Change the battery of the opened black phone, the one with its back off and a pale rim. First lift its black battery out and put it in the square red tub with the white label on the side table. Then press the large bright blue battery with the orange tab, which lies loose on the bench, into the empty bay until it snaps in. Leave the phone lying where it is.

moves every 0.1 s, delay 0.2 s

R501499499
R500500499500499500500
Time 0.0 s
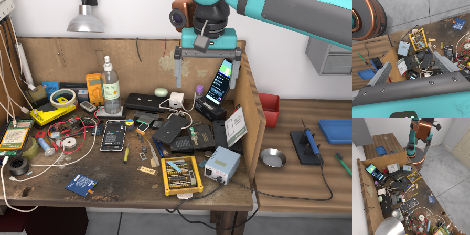C538 R522606413500600500400500503110

R498501500501496500500
R495505502503491499500
R492509503504485498497
R489513505505481497500
R487515505506478497500
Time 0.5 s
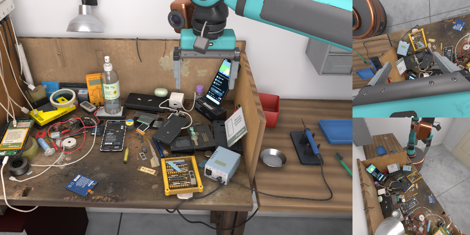C538 R521607413500600501400500499110

R486515506506476497500
R485516506506475496496
R485516507506475496500
R485516506506475495500
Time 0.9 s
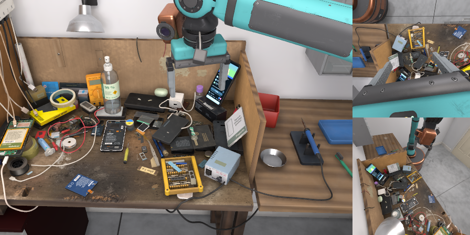C538 R516612415503600508404505473103

R486515506506476495500
R486515505506476495496
R485516506506476494500
R485516507506475494500
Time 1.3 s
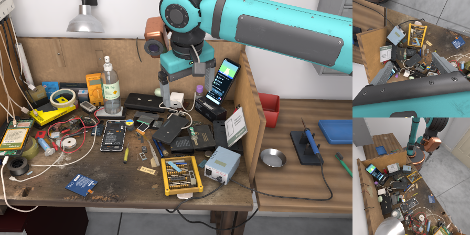C538 R511618418505599516415513449099

R485515506505475494500
R486515506505476493496
R486515506505476493500
R486515506505476492500
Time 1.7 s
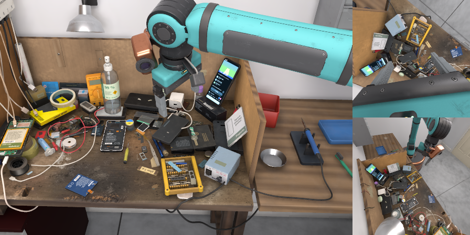C538 R506623420506597523433521429095

R486515506505476492500
R486514506505476492496
R486514506505476492500
R485514506505476491500
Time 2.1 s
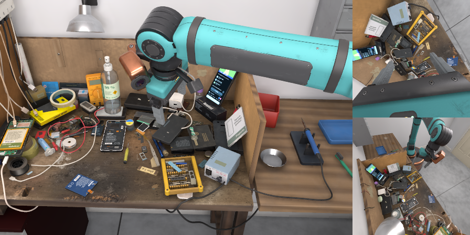C538 R501629422508595530457531415091

R485515505505477490500
R485514505505477490496
R486514505504477490500
R487514506504477490500
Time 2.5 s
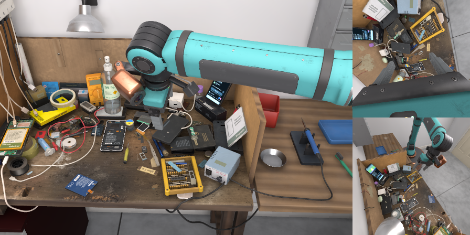C538 R496634424509592538484539409087

R486514506504477489500
R486514506504477489496
R486514505504477489500
R486514505504477489500
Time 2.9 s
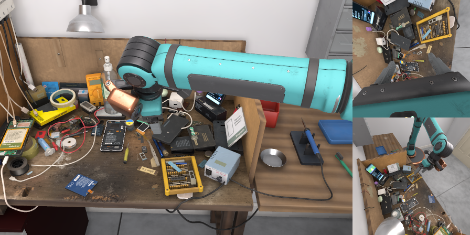C538 R491639427509589544512543410083

R486514505505477488500
R486513505505478488496
R486513506505478488500
R486513506504478488500
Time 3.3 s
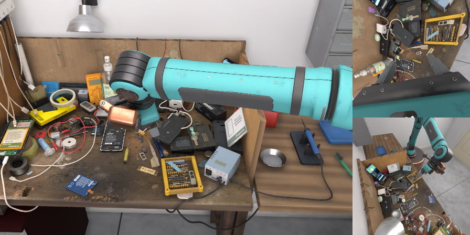C538 R486644428508586550540544419079

R486513506504478487500
R486513505504478487497
R486513505504478486500
R486513505504479486500
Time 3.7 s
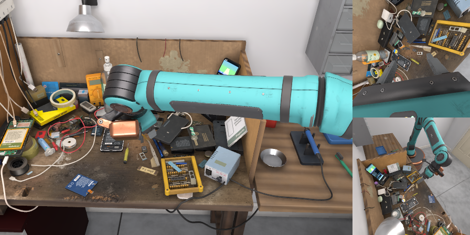C538 R482649431507583556564540434076

R486513505505479486500
R486513505505479486496
R486513505505479486500
R487512505504479486500
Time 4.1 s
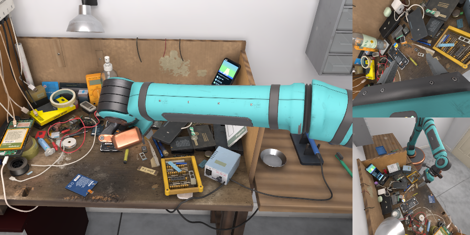C538 R477653433505579561583531453072

R486513505504479486500
R487513505504480485496
R487513505505480485500
R487512504505481485500
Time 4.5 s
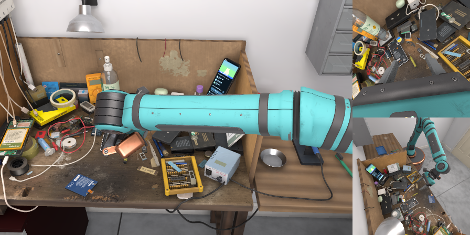C538 R472658434502575566595518475068

R489509503504484488500
R492507502503488491500
R495504502502492494500
R498501501501496497497
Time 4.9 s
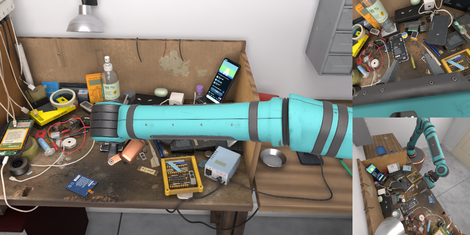C538 R468662436500572570600504496068

R500499500501498499497
hold
hold
hold
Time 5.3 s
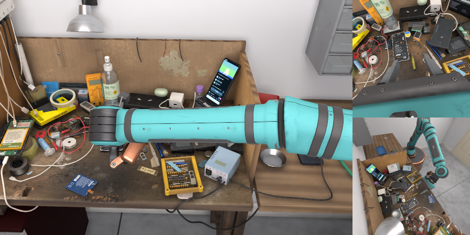C538 R467663437499571571600500501065

hold
hold
R501497498
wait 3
R501498499
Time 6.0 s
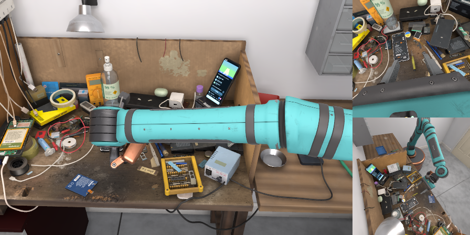C538 R467663436499571571600500501065

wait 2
R501505500
R500515501500500500492
R499531502
R498543503500501500477
R499547503
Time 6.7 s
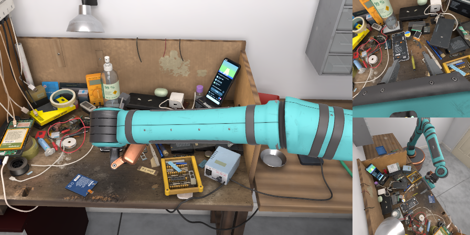C538 R467666436499571571600500501057

R499543503500500500489
R500535501
R500528500
R501519499
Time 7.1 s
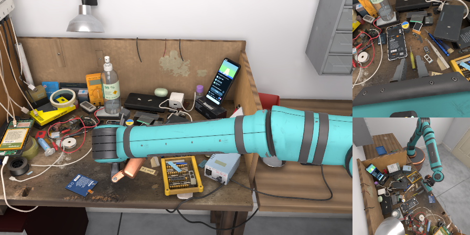C538 R466680438500571571600500501025

R501513499
R501507499
hold
hold
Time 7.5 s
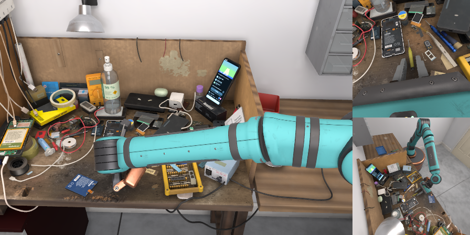C538 R466687438500571571600500501025

hold
hold
R501498499500500500475
hold
hold
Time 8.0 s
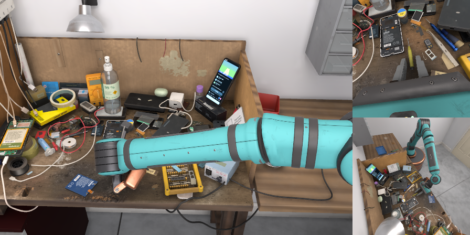C538 R466688438499571571600500501025

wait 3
R500497499
R500494499
R501489499
R501484499
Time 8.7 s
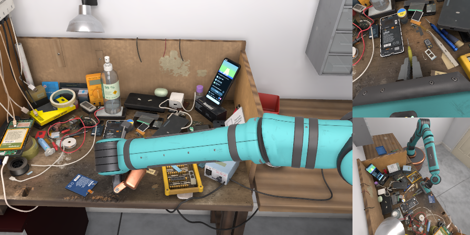C538 R466688438500571571600500501008

R501482500
R501484500
R501488500
R501492499
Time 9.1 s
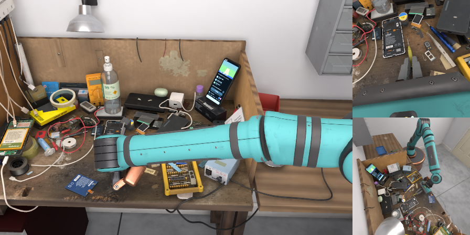C538 R466684438499571571600500501008

hold
hold
hold
hold
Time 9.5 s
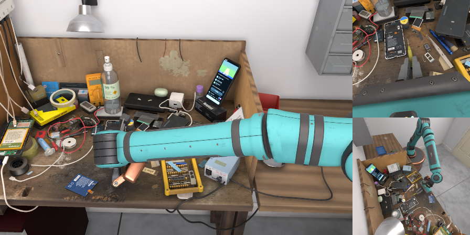C538 R466682438500571571600500501008

R501497499498501502500
R500496500496503504500
R499494500492505508500
R498493500489508512500
R498492500486510514500
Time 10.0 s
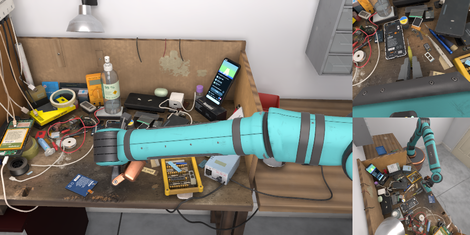C538 R466681438499573569600502499008

R498491500484511516500
R497490501483511517500
R497489501483511517500
R496489501484512517500
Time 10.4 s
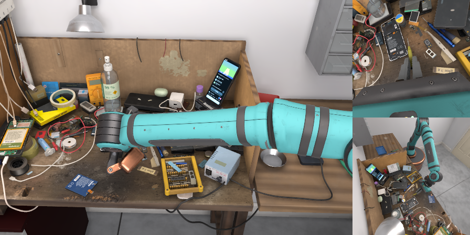C538 R465679438493583556597518485008

R496489500484513517500
R496489501484513517500
R496488501484513517500
R496488501485513517500
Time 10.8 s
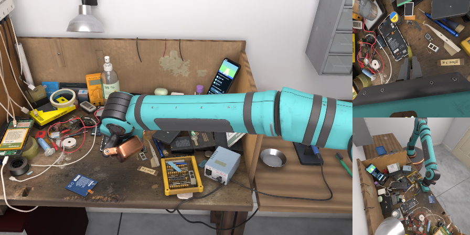C538 R464676439485589543591530470008

R497488501485514517500
R496488501485514517500
R496488501485514516500
R496488502485514516500
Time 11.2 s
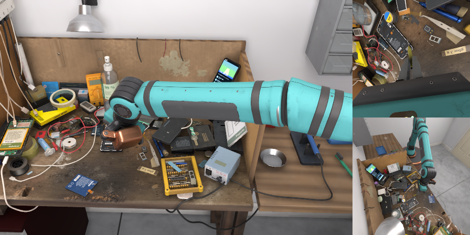C538 R462673439473592529576539449008

R496487501485515516500
R496487502485515516500
R496487503485515516500
R495489504485515516500
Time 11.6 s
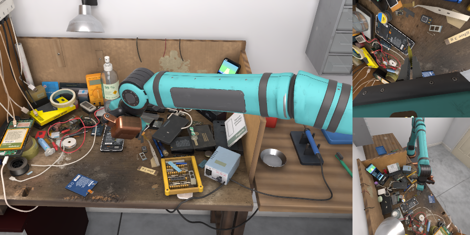C538 R460669440461590519559541431008

R495492505485516516500
R495494507485516516500
R494496508486516516500
R494496509486516516500
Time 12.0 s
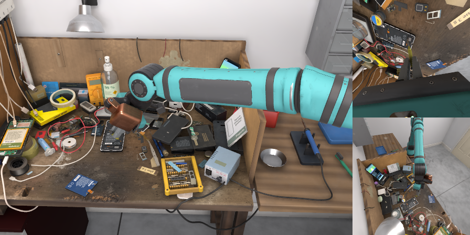C538 R459667442448585512539536415008

R493496509486516515500
R494496509486516515500
R494497509486515514500
R496499507488513512500
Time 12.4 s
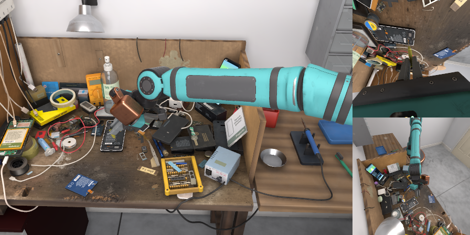C538 R456667445437577510518526405008

R497502506491510510500
R499504503495507506500
R500504501
R500502500
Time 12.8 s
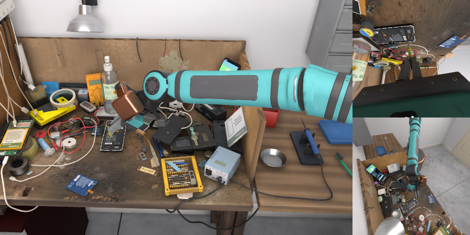C538 R455667447429570509503516401008

hold
hold
hold
hold
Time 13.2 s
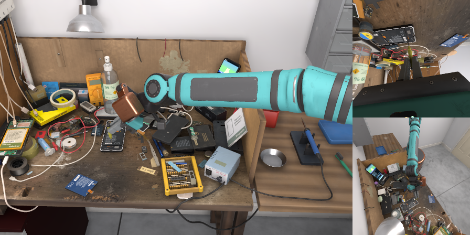C538 R455668447429570510501516401008

R502500500499499500500
R502501500
R502501500
hold
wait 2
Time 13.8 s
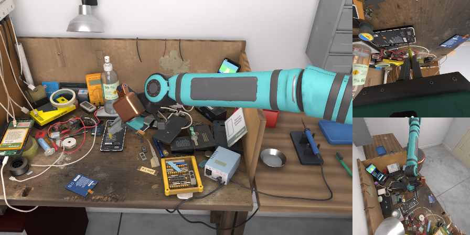C538 R455669448429570509502515401008

R501499500
R501500499
R501501499
R501501499
R501501499
R501501499
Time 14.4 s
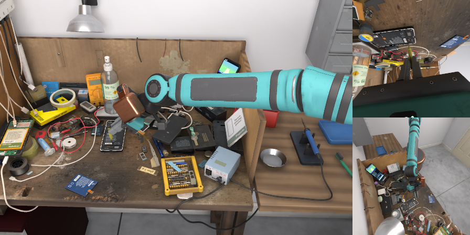C538 R455670448429570509502515401008

hold
R501498499500500500500
hold
hold
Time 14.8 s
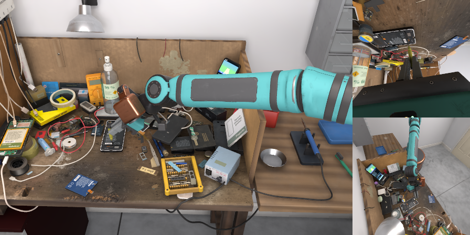C538 R455670448429570509502515401008

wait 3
R501496499
R501495499
hold
R500496500
R500497501501500500500
R499498502
